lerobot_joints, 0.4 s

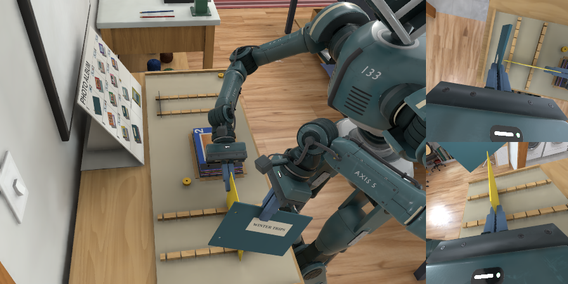R joints 54 28 -75 95 -83 33 -45, 454 89 91, 9 90 -43, 100 -9 2, 2. L joints 99 66 -85 123 78 -91 -131, 447 283 235, 39 9 -92, -9 -99 -14, 3. Torso joints 419. Base. Camera 698 691 884, -21 -69 -70, -97 25 5
{"right_j1.pos": 54.1, "right_j2.pos": 27.7, "right_j3.pos": -74.6, "right_j4.pos": 94.6, "right_j5.pos": -83.0, "right_j6.pos": 32.8, "right_j7.pos": -44.6, "right_grip.pos": 1, "left_j1.pos": 98.7, "left_j2.pos": 66.0, "left_j3.pos": -85.3, "left_j4.pos": 122.9, "left_j5.pos": 77.9, "left_j6.pos": -90.7, "left_j7.pos": -130.6, "left_grip.pos": 3, "t1.pos": 419.2, "forward.pos": 0.0, "left.pos": 0.0, "turn_left.pos": 0.0}

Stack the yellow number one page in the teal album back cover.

{"right_j1.pos": 55.4, "right_j2.pos": 28.8, "right_j3.pos": -74.3, "right_j4.pos": 96.4, "right_j5.pos": -83.3, "right_j6.pos": 33.3, "right_j7.pos": -42.6, "right_grip.pos": 0, "left_j1.pos": 98.8, "left_j2.pos": 66.0, "left_j3.pos": -85.3, "left_j4.pos": 123.0, "left_j5.pos": 77.9, "left_j6.pos": -90.7, "left_j7.pos": -130.6, "left_grip.pos": 0, "t1.pos": 419.3, "forward.pos": 0.0, "left.pos": 0.0, "turn_left.pos": 0.0}
